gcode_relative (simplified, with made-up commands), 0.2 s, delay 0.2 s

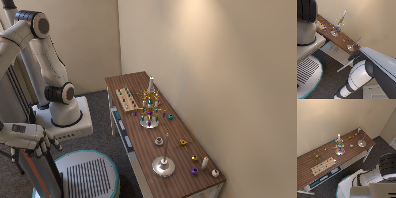R -45 -326 270, 0 0 -100, 100 0 0, 100, tips 21 -16 175, 21 148 176, 8 62 105, -14 57 94, -30 55 85. Base. Camera 170 -952 945, 30 74 -60, 93 -36 3

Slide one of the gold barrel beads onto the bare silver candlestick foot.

G91 G1 X24.0 Y-3.5 Z0.2 A0.7 B0.9 C-3.1 S74.2
M100 (thumb) 0.2 8.4 0.1
M100 (index) 0.0 -7.1 -0.2
